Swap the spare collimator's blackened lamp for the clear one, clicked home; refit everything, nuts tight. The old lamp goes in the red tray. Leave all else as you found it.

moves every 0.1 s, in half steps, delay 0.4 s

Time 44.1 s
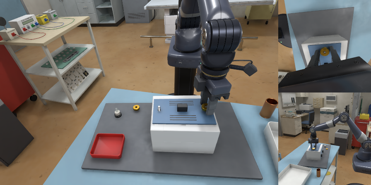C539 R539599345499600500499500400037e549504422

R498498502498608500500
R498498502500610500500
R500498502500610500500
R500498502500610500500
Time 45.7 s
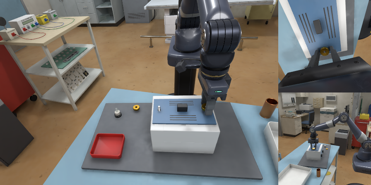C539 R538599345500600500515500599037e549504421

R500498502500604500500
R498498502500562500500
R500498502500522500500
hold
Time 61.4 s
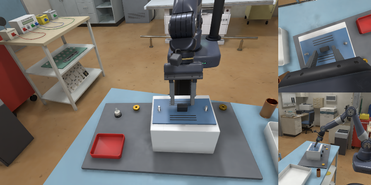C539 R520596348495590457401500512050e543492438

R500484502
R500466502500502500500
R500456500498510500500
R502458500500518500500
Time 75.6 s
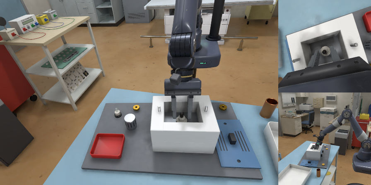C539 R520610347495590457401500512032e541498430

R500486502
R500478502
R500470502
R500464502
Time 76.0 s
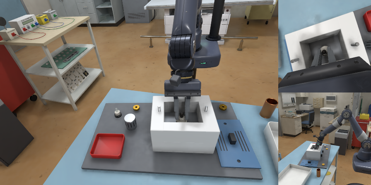C539 R520610347495590457401500512021e541498430

R498454500
R494430500500502500500
R484414500500504500500
R454430495500506500500
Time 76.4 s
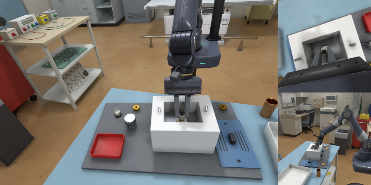C539 R520607347495590457401500512021e541497432

R420458489500508498500
R402484486500508498500
R396494484500508500500
R394498486500508502500
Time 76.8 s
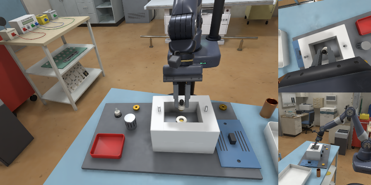C539 R519593346494590457401500514021e542492438

R396500486500510502500
R396500486498510500500
R394500484498508500500
R396504486500508502500
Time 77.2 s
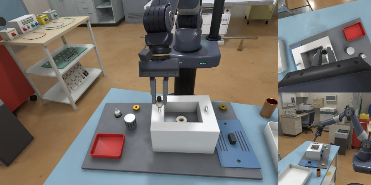C539 R499588344492590458402501519021e535495436

R402516486500508502500
R414538487498508500500
R428562489498510500500
R452582495500510502500
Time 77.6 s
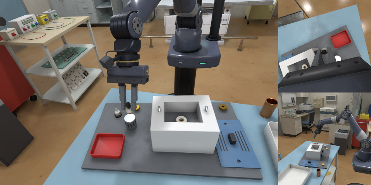C539 R475588340490590458403501526021e523503431

R474590498500508502500
R490576500500506500500
R498560502500504500500
R502534502
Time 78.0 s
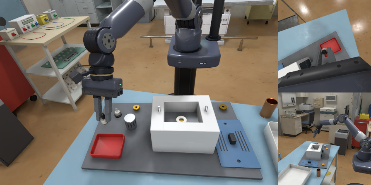C539 R456596337487590459405501532021e512516425

R502516502498502500500
R502504502
hold
hold
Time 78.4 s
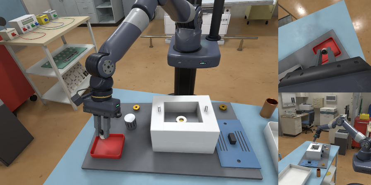C539 R452614337485590460407500536021e508525421

hold
R500520502
R500540502
R500544502
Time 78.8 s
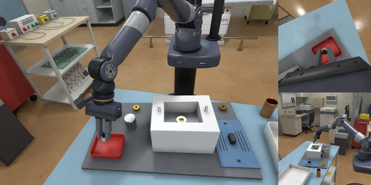C539 R453616337484590459407501537021e508525421

R500534502
R500526502
R502516502500500500515
R502508502
hold
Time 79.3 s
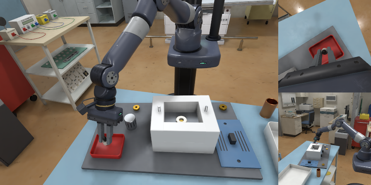C539 R453623337485590460407501537021e507529419

hold
hold
hold
R500472502
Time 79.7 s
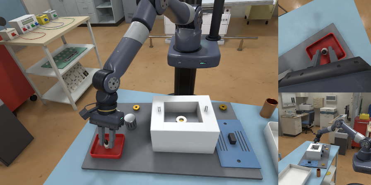C539 R453627337485590460407501537033e507531419

R502446506502500500500
R504430530512502498503
R507436560522504492500
R509460590526506488500
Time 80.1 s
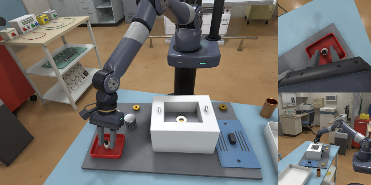C539 R453627337485590460407501537036e507531419

R512486614530508488500
R514500622532508487500
R514502620532506487500
R512506600526506488500
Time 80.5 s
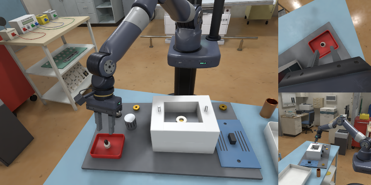C539 R454613346487594470408500539039e509523423

R509510572520504490500
R507514542514502494500
R502514520508502498500
hold
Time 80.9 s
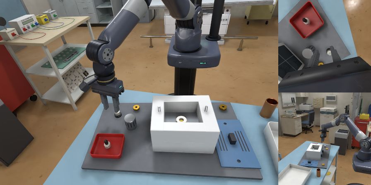C539 R457613371496600492410500544039e509514430

hold
hold
hold
R504528502
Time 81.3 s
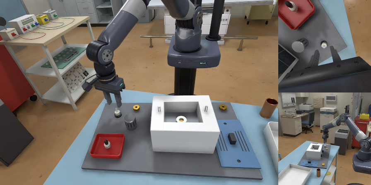C539 R458616378499600500411500546039e508514431

R506554502
R504558502500500498500
R500544502500500500472
R500526502500500500500
R502508500
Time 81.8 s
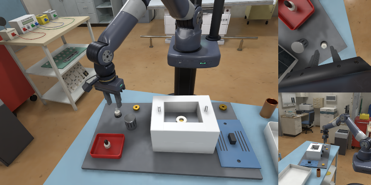C539 R458618378499600500411499546039e507515431

hold
hold
hold
hold
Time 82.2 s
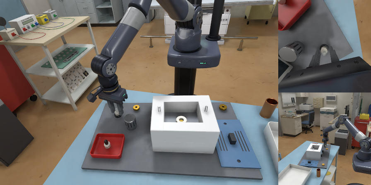C539 R458629378500600500411500546027e505520428

hold
R500484502
R500464502498500502500
R500436500492496508500
R498416498486492512500
R500400496482490516500
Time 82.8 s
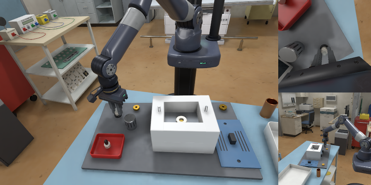C539 R458629378500600500411500546021e505520428

R506394492482490516500
R524398484484488514500
R544410475486488510500
R567430467492490506500
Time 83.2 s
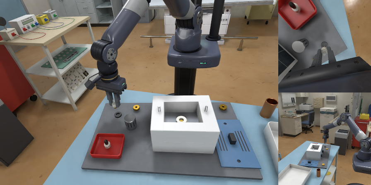C539 R458614378493600493409497542021e509511433

R585454461496490502500
R595478454498488498500
R597490454498488496500
R597498456500488496500
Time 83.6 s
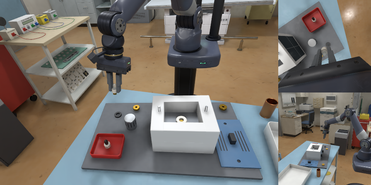C539 R465593373485597481407492535021e520498442

R601500454504488494500
R599500456512488492500
R601500458516488490500
R599502460522488490500
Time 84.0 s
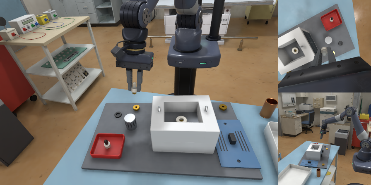C539 R485588363487597478404493527021e530494441

R593508464524490490500
R568524475520492492500
R540536487512494496500
R516530496506498498500
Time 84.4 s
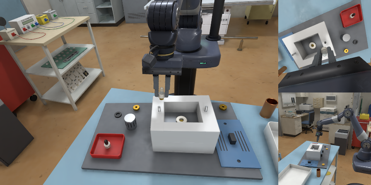C539 R507589353495599487402497518021e537496435

R504516500
R500506502
hold
hold
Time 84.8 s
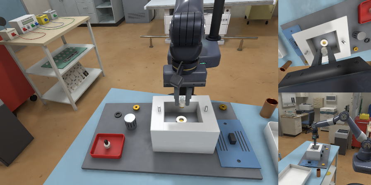C539 R520595348500600500401500512021e541503424

hold
R498520504
R498542504
R498552504
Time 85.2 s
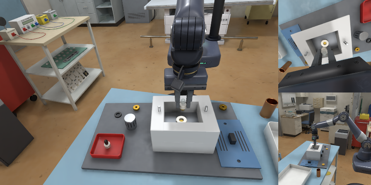C539 R520596347500600501401500512021e541505423

R498548504498500500500
R500536504
R500522502
R500516502
R500514502
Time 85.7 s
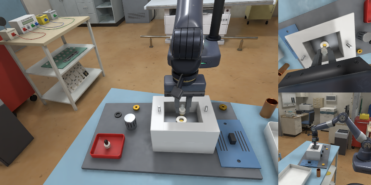C539 R520605348500600501401500512021e540508420

R500508502
hold
hold
R500506502
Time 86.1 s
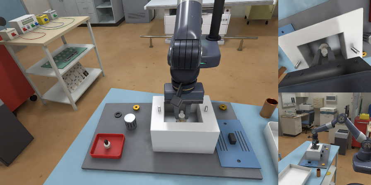C539 R520610348500600500401500512021e539509419

R500514502
R500520502
R500522502
R500516502
R500508502
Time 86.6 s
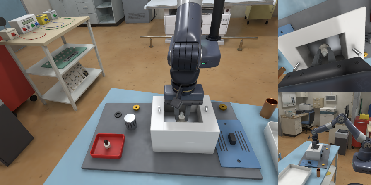C539 R520611348500600500401500512021e539509418

R500500502
R500494502
R500492502
hold
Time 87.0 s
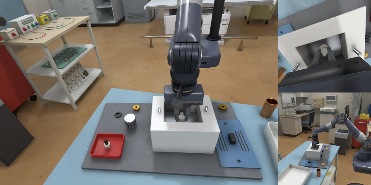C539 R520612348500600500401500512021e539510418

hold
R500496502500500500514
R500498502
hold
hold
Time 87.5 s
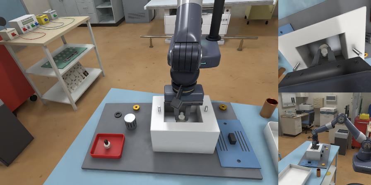C539 R520612348500600500401500512021e539509418

hold
hold
hold
hold
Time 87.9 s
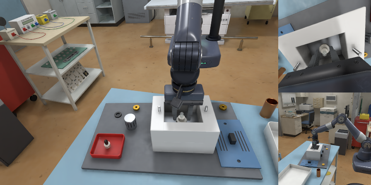C539 R520611348500600500401500512035e539509418

R500478502
R498452502500500500528
R494428504496502500500
R484416506492504500500
R454432513486508502500
R424456521482510502500
R408478526482512502500
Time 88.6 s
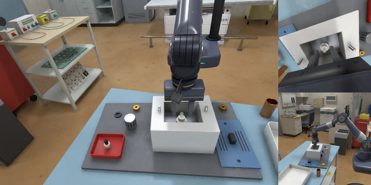C539 R520605348500600500401500512043e540508420

R402492528482512504500
R400500528480512504500
R402504528480512504500
R406518528480512506500
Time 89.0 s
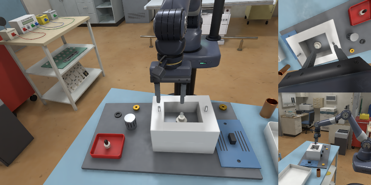C539 R508592351498599489402500519063e537500429

R416538523480510506500
R434560517482510506500
R454572511484512506500
R476564504486510506500
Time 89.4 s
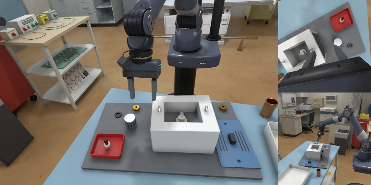C539 R487593357493597475404501528063e530497436

R490548502490506504500
R498528502494502502500
R500514502496502502500
hold
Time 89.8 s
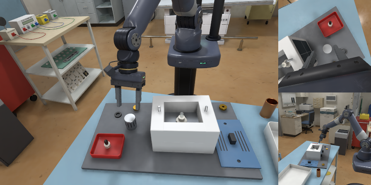C539 R474606360487592463406500535063e522500436

R502500500
hold
hold
R502526502
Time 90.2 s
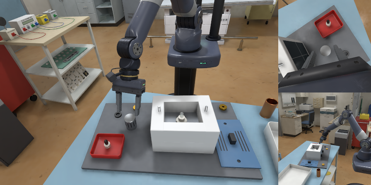C539 R473612360484590460407500538063e520502435

R502552502
R502556502
R500542502500500500475
R500524502
R500508502
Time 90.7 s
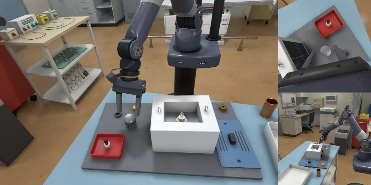C539 R473614360484590460407500537063e519503434

hold
hold
hold
R500498502500500500493
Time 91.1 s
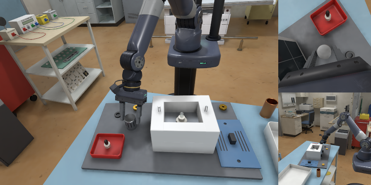C539 R473624360484590460407500538051e517508430

R500498502500500500504
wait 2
R502476502
R502448502500498500500
R502418500500494500500
R500402500500492500500
R500392502500490500500
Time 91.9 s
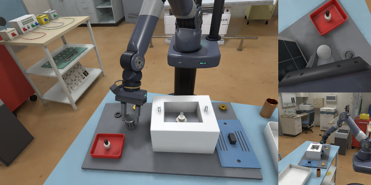C539 R473624360484590460407500538043e517508430

R504392502500490500500
R524402496500490500500
R548418487500490500500
R576448479500490500500
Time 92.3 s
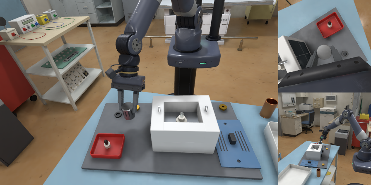C539 R473605360486590459406500533043e521501436

R596480476500490500500
R606496474500488500500
R604498472500490500500
R606498472498490498500
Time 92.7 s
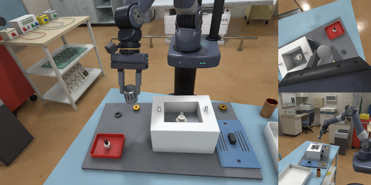C539 R483585357489590458403500525043e530492444

R602502474498490498500
R586518479500490500500
R560532485500492500500
R532532493
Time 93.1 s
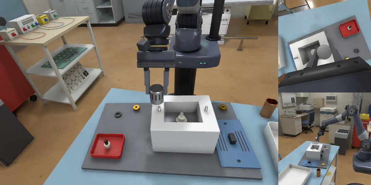C539 R503585351491590458402499519043e537490444

R510522500
R500510502
hold
R500498502
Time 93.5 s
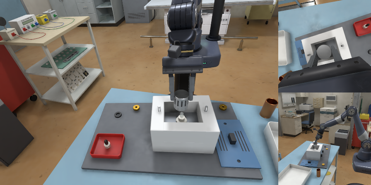C539 R520590347494590457401500512043e543491441

hold
R500502502
R500520502
R500542502
R498550502
R498548502
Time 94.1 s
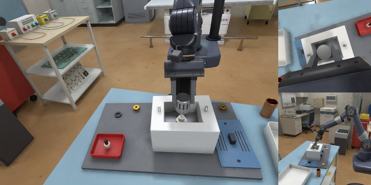C539 R520592347495590457401500512043e543491439

R500536502
R500524502
R500518504
R500514504
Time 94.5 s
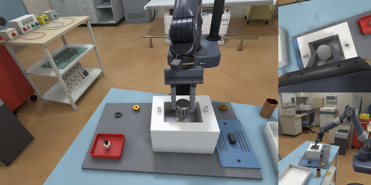C539 R520600347495590457401500512043e542494436

R500508502
hold
hold
R500498502500500500514
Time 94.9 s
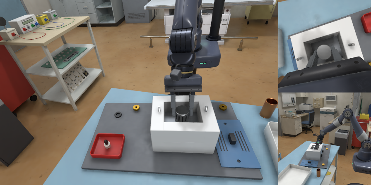C539 R520607347494590457401500512043e541497432

hold
hold
hold
hold
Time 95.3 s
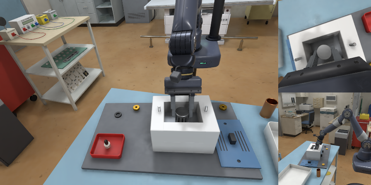C539 R520608347495590457401500512043e541497432

hold
R500476502
R500450502500502500493
R504428500500520500500
R514424498500540500500
R540442489500552500500
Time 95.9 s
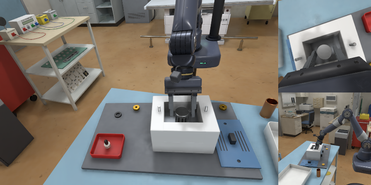C539 R520607347495590457401500512057e541497432

R564468479500558500500
R578488475500560500500
R582496477500560500500
R582500477500562500500
